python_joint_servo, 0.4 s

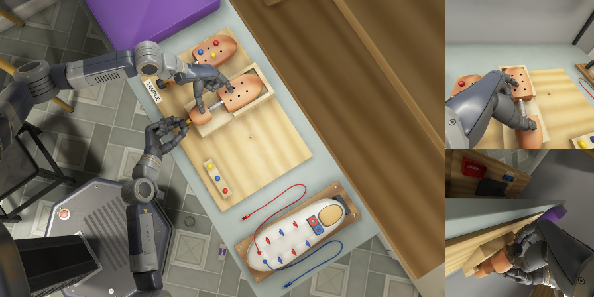R joints 30 21 -93 90 -25 -32 -63, 485 95 63, 99 9 -7, -11 84 -53, 24, tips 15 24 125, 24 64 125, 6 63 125, -10 43 56, -22 41 51. L joints 40 48 -66 74 62 -50 34, 610 95 101, -3 -66 -75, -100 -4 8, 61, tips 19 6 124, 15 -96 126, 6 -44 74, -10 -40 66, -21 -39 60. Torso joints 573. Base. Camera 421 -196 1329, 10 13 -99, 83 -56 1
right.servo_j([0.522, 0.367, -1.621, 1.579, -0.445, -0.558, -1.091])
right.gripper.move(0.024)
right.move_thumb(0.015, 0.024, 0.125)
right.move_index(0.024, 0.064, 0.125)
right.move_middle(0.006, 0.063, 0.125)
right.move_ring(-0.010, 0.043, 0.056)
right.move_little(-0.022, 0.041, 0.051)
left.servo_j([0.697, 0.835, -1.150, 1.297, 1.085, -0.868, 0.600])
left.gripper.move(0.061)
left.move_thumb(0.019, 0.006, 0.124)
left.move_index(0.015, -0.096, 0.126)
left.move_middle(0.006, -0.044, 0.074)
left.move_ring(-0.010, -0.040, 0.066)
left.move_little(-0.021, -0.039, 0.060)
torso.move(0.573)
base.move(0.000, 0.000, 0.000)

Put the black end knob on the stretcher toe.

right.servo_j([0.436, 0.400, -1.566, 1.581, -0.400, -0.648, -1.099])
right.gripper.move(0.022)
right.move_thumb(0.015, 0.023, 0.125)
right.move_index(0.024, 0.065, 0.125)
right.move_middle(0.005, 0.063, 0.125)
right.move_ring(-0.010, 0.043, 0.055)
right.move_little(-0.021, 0.041, 0.051)
left.servo_j([0.699, 0.808, -1.166, 1.281, 1.060, -0.829, 0.560])
left.gripper.move(0.046)
left.move_thumb(-0.007, -0.014, 0.122)
left.move_index(0.014, -0.095, 0.125)
torso.move(0.572)
